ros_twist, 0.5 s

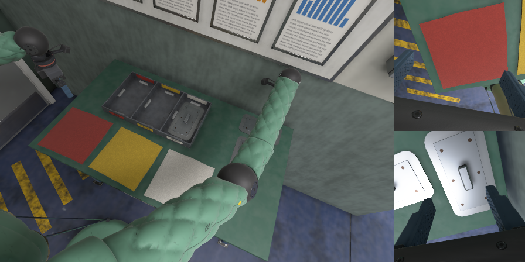R 979 -529 975, -1 0 -100, 100 -9 -1, 66. L 599 310 1062, 0 0 -100, -41 -91 0, 110. Base. Camera 267 -377 1735, 50 13 -86, 40 -91 10

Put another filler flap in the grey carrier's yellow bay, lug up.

right_twist: {linear: {x: 0.014, y: -0.040, z: 0.010}, angular: {x: 0.00, y: -0.01, z: 0.16}}
right_gripper: {position: 0.066}
left_twist: {linear: {x: 0.000, y: -0.001, z: 0.000}, angular: {x: 0.00, y: 0.00, z: 0.00}}
left_gripper: {position: 0.110}
cmd_vel: {linear: {x: 0.000, y: 0.000}, angular: {z: 0.000}}
